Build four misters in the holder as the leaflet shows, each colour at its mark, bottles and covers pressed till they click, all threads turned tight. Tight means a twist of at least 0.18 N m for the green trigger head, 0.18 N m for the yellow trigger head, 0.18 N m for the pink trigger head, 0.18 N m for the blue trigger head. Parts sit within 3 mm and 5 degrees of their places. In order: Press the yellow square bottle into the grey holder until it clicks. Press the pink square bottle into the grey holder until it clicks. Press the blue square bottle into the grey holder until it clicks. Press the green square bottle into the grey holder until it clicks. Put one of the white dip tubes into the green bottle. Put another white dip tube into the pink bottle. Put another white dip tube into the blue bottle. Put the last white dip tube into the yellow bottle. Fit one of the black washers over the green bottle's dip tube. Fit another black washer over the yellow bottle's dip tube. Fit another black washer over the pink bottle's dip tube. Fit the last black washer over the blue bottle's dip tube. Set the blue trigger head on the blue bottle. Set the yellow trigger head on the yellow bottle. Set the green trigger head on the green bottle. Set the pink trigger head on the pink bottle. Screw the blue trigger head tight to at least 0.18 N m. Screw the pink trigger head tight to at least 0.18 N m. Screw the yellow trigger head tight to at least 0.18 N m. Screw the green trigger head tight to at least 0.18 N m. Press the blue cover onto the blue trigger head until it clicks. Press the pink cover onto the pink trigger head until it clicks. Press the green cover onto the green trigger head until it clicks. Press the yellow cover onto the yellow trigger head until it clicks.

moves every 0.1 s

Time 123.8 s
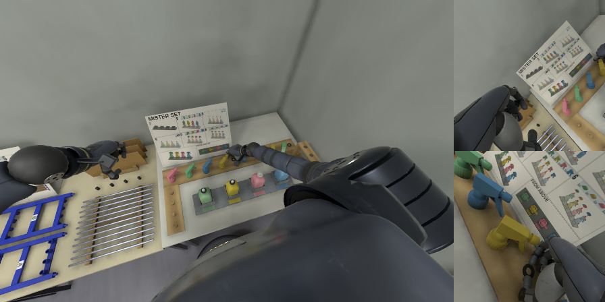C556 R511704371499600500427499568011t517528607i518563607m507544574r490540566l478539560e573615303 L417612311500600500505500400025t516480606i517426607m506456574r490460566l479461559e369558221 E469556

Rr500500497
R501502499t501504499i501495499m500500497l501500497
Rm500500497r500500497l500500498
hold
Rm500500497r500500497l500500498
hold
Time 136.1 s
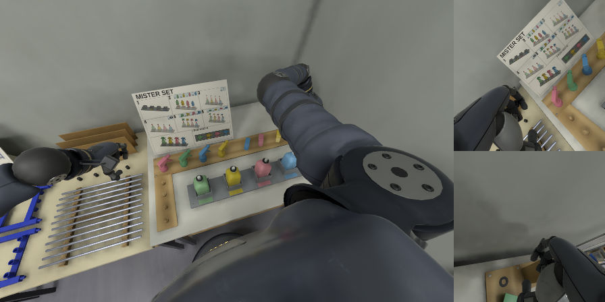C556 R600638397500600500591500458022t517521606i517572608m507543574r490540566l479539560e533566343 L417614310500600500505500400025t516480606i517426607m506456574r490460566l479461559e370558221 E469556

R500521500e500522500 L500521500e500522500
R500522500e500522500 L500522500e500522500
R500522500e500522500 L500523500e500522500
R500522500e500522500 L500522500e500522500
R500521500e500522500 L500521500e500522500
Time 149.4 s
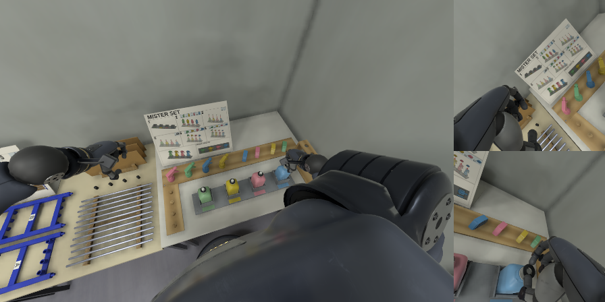C556 R572665339495600501508500600011t517529607i518564608m507545563r490543556l478542551e591612237 L417612310500600500505500400025t516480606i517426607m506456574r490460566l479461559e369558221 E469556

R500509500
R500508500
R500507500
hold
hold
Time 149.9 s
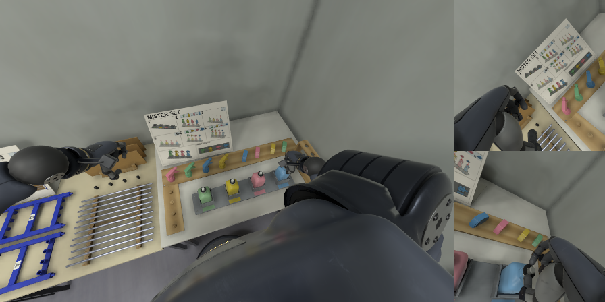C556 R572668340495600501507500600011t517529607i518564608m507545563r490543556l478542551e590613237 L417612310500600500505500400025t516480606i517426607m506456574r490460566l479461559e369558221 E469556

hold
Rt500501499i501497499
R501499500t500500501i500499500
Rt500498500i500502500
R500497500t499497501i499503500
R500489500t499494500i499507500m500499502r500499501l500499501
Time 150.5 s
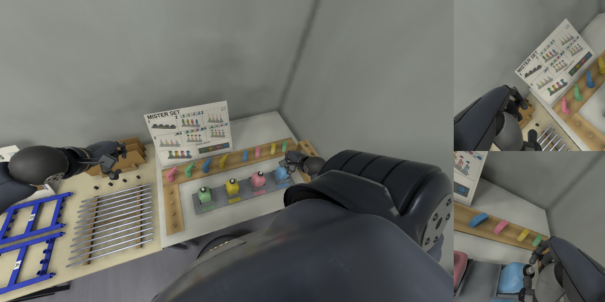C556 R572667339495600500508500600014t517527607i518566608m507545563r490543556l478542551e590612237 L417612310500600500505500400025t516480606i517426607m506456574r490460566l479461559e369558221 E469556

R500482500t499492500i498509500m500499505r500499502
R500487500m500500506r500498506l501498505
Rt500497499m500500506r500499504l501499503
R500499500m499500505r500499506l501498504
Rm499499505r500499505l500499504
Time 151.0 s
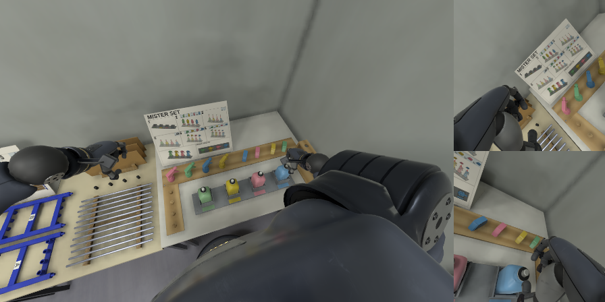C556 R572663339495600501508500600025t516520606i516574608m506544571r490541563l479539556e591611237 L417612310500600500505500400025t516480606i517426607m506456574r490460566l479461559e369558221 E469556

R500500500r500500501l500500501
Rt501498504i500504505m500499506
Rt501490513i501513514m499505523r500500499l500501499
Rt502480517i503524516m499528544r500500501l500500501
Rt499473511i505525509m501552543r500500502
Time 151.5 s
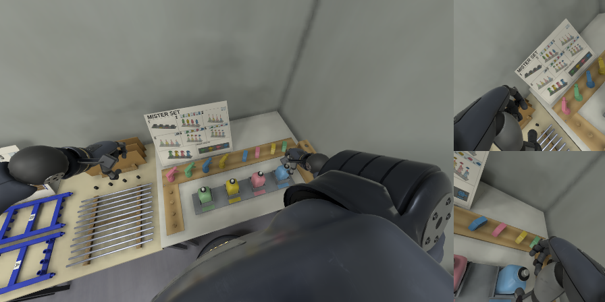C556 R572663339495600501508500600057t518505622i518596624m505557610r490541564l478539557e591611237 L417612310500600500505500400025t516480606i517426607m506456574r490460566l479461559e369558221 E469556

Rt499478504i503515502m501552526r500500502l501499502
Rt498488500i504505500m501536507l501500502
Ri503501500m500517500r500499501
Rt499499500
hold
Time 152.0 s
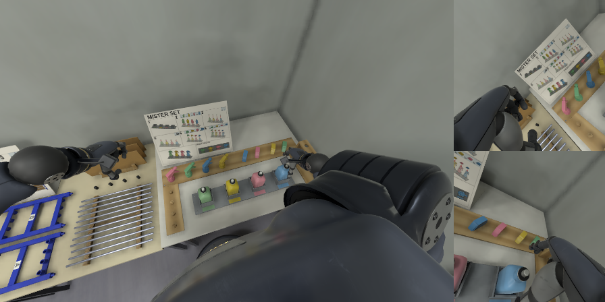C556 R572663339495600501508500600096t516487623i523605624m506606625r490540566l479539559e591611237 L417612310500600500505500400025t516480606i517426607m506456574r490460566l479461559e369558221 E469556

R498494500500499500500t499513501i501492501m500490500
R495484500500498500500i500488501m500487500
R484478502500495500500t500514501i500487500m500487500
R466479504500490500500i500489500m500488500
R452485506500486499500t500505499i500489500m500488500
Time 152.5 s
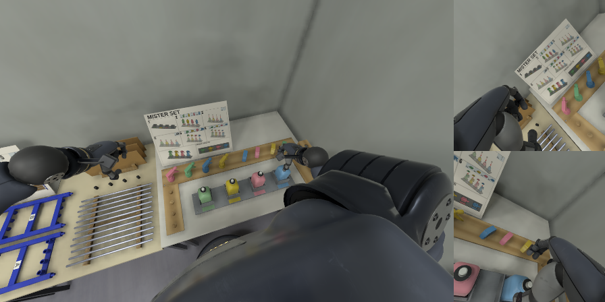C556 R561654341495600500496500600070t515504625i524588625m506588625r490540566l479539559e593611240 L417612311500600500505500400025t516480606i517426607m506456574r490460566l479461559e369558221 E469556

R446494507500484499500t500510499i500488500m500488500
R444499508500483499500t500511500i500496500m500495500
R444501508500482499500t500504500i500495500m500495500
R445501507500483500500t500503500
R445501506500483500500t500501500i500499500m500499500
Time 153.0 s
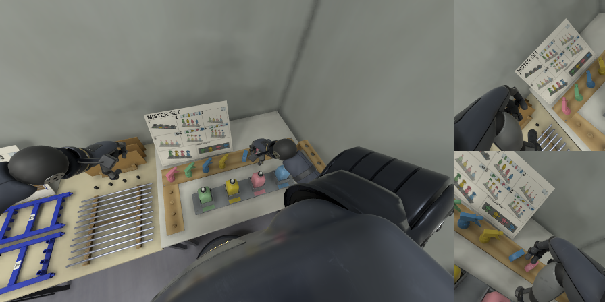C556 R531654344497600499465500594050t515513624i523578626m506578625r490540566l479539559e589618257 L417612310500600500505500400025t516480606i517426607m506456574r490460566l479461559e369558221 E469556

R444501506500483500500t500507500i500497500m500497500r500501498l500500499
R444501507500483500500t500501500i500499500m501500500r500500501l500500501
R444501507501483500500t500505500i500497500m500497500r500500499l500500499
R444501507501483500500t500499500i500501500m500501500r500500501l500500501
R444502506500483500500
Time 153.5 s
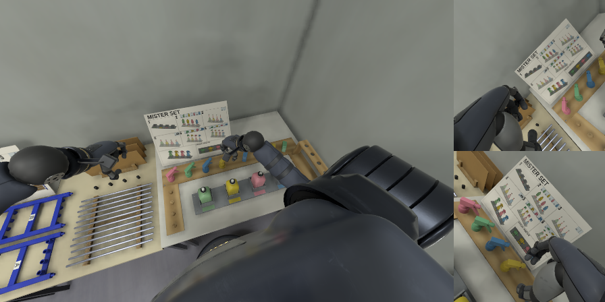C556 R501655348499600499437500578045t515517624i523577626m506577625r490540565l479539559e577623276 L417612310500600500505500400025t516480606i517426607m506456574r490460566l479461559e369558221 E469556

R444503506500483500500
R446509506501484500500
R450518506501485501500
R459530505501487501500
R471541503500491501500
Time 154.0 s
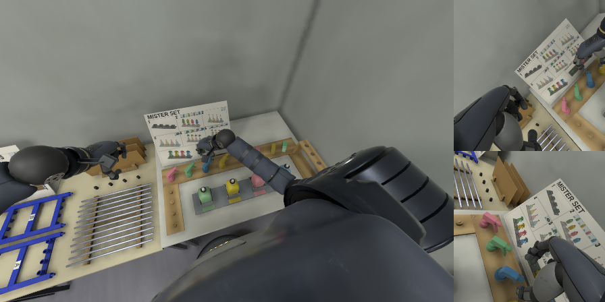C556 R475665351500600500418500557047t515516624i523578626m506578625r490540566l479539560e560624291 L417612310500600500505500400025t516480606i517426607m506456574r490460566l479461559e370558221 E469556

R483542501500495501500
R493534500
R499522500
hold
hold
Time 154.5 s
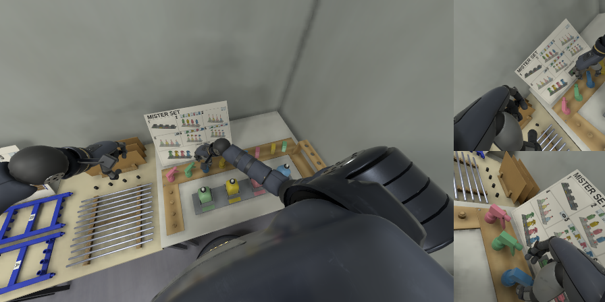C556 R472678352500600500416500555047t515516624i523578626m506578625r490540566l479539560e555625291 L417612310500600500505500400025t516480606i517426607m506456574r490460566l479461559e369558221 E469556

R500500500
hold
R500504500t500505500i500495500m500495500
R500512500
R500517500500499500500t500505500i500494500m500495500
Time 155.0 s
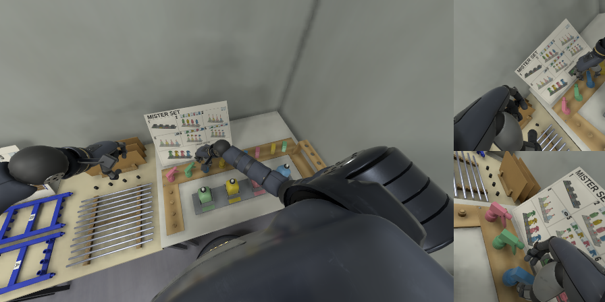C556 R472681352500600500416500555039t515520625i523573626m506573625r490540566l479539560e555625291 L417612310500600500505500400025t516480606i517426607m506456574r490460566l479461559e369558221 E469556

R500518500t500504500i500494500m500495500
R500514500t500504500i500494500m500495500
Rt500504500i500494500m500495500
R500501500t500505500i500494500m500495500
Rt500505500i500494500m500495500
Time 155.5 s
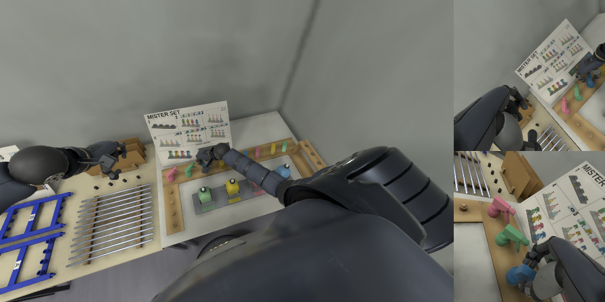C556 R472686352500600500416500554024t515526625i523564626m506566625r490540566l479539560e554625291 L417612310500600500505500400025t516480606i517426607m506456574r490460566l479461559e370558221 E469556

Rt500505500i500494500m500495500
Rt500505500i500494500m500495500
Rt500505500i500494500m500495500
Rt500500499i500499500m500495500
Rt500506498i499496498m500498499
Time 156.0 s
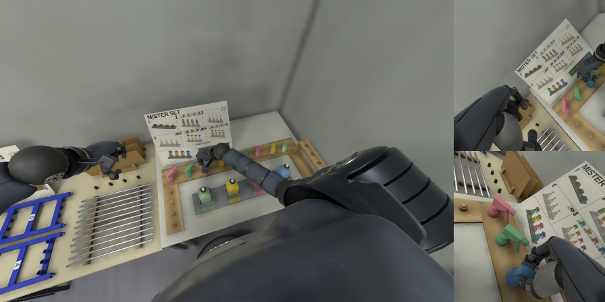C556 R472686352499600500416500554016t515529625i524559626m506560626r490540566l479539560e554625291 L417612310500600500505500400025t516480606i517426607m506456574r490460566l479461559e370558221 E469556

Rt501516495i499492497m500495497r500500498l500500498
Rt503526491i498488495m500491495r500500497l501500497
Rt503527490i498486495m499489495
Ri497486495r500500497l501501497
Rr500500497
Rl500500498
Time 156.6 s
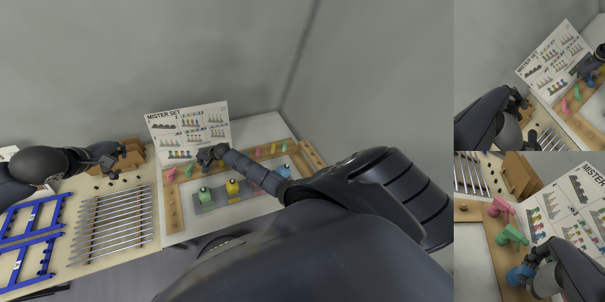C556 R472686352499600500416500554013t515531624i524558626m505560625r490540562l479540556e554625291 L417612310500600500505500400025t516480606i517426607m506456574r490460566l479461559e370558221 E469556

R500494500r500500497l500500498
R500483500
R506471499r500501497l500501498
R514461498500501499500
R527461497500503500500
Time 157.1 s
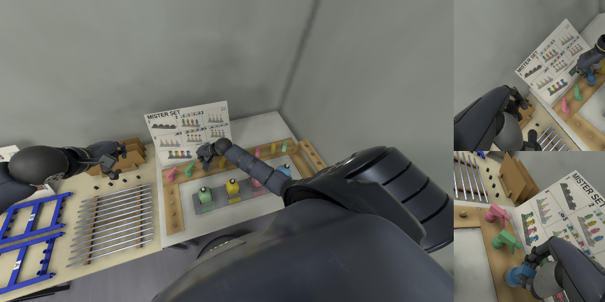C556 R475674351500600500416500555013t515532624i524558626m505560625r490541558l479541553e558625291 L417612310500600500505500400025t516480606i517426607m506456574r490460566l479461559e370558221 E469556

R540470495500504500500t504525491i497485494r499501498l500501498
R549479494500505500500e540494486
R552484494499505500500e542492483
R553486494499505500500
R553487494500505500500
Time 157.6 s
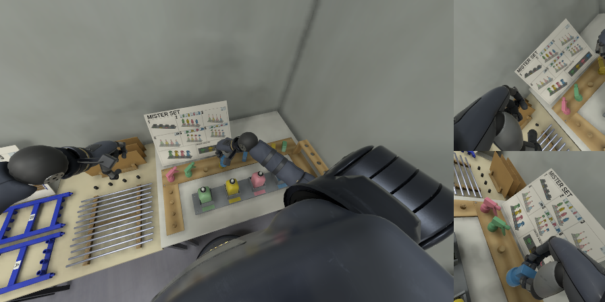C556 R500662349499600500422499562013t515532624i523558626m505560625r490542556l478542551e580620283 L417612310500600500505500400025t516480606i517426607m506456574r490460566l479461559e369558221 E469556

R553487493500505499500
R553487493499505499500
R553487494499505500500
R553487494500505500500
R553487494500505500500e532473475
